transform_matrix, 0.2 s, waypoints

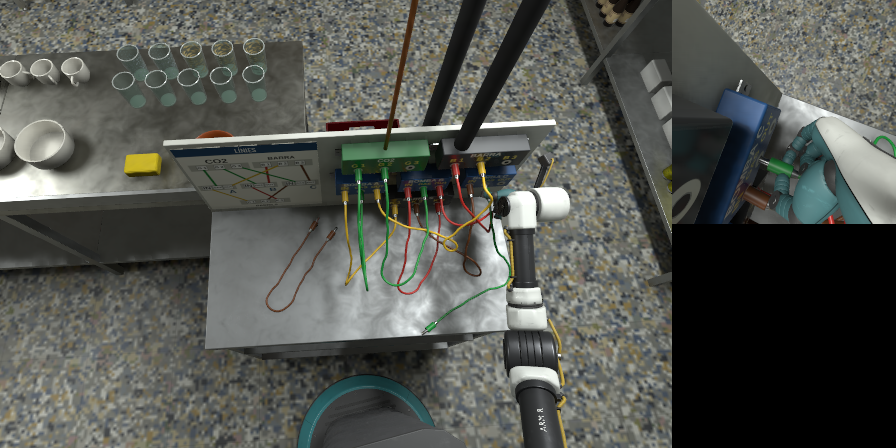R 625 -426 1016, 56 57 -60, -5 -70 -71, 3, tips 18 34 106, 18 59 107, 6 45 62, -10 44 56, -22 42 51. Base. Camera 271 55 2003, 35 -8 -93, -24 -97 -1
matrix: 0.828 -0.046 0.559 0.625 -0.425 -0.703 0.571 -0.426 0.367 -0.710 -0.601 1.016; gripper: 0.003; thumb: 0.018 0.034 0.106; index: 0.018 0.059 0.107; middle: 0.006 0.045 0.062; ring: -0.010 0.044 0.056; little: -0.022 0.042 0.051
base: 0.000 0.000 0.000

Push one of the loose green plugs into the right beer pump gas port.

matrix: 0.823 -0.077 0.564 0.631 -0.448 -0.698 0.559 -0.426 0.350 -0.712 -0.608 1.019; gripper: 0.000; thumb: 0.019 0.048 0.099; index: 0.021 0.044 0.098
